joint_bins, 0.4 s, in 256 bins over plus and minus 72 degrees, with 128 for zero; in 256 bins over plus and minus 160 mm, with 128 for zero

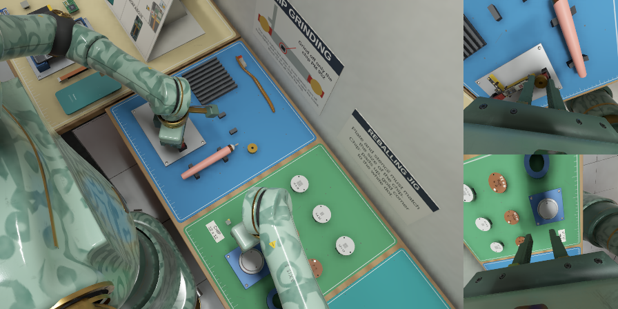R joints 66 49 -89 122 -148 100 -46, 348 -189 118, 1 0 -100, -100 0 -1, 34. L joints 37 31 -67 112 82 -118 67, 331 121 50, 0 1 -100, -66 -75 0, 25. Torso joints 405. Base. Camera 189 -283 990, 23 29 -93, 84 -55 3

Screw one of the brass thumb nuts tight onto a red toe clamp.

128 128 128 128 128 128 128 79 132 129 123 128 129 132 40 0 128 128 128 128
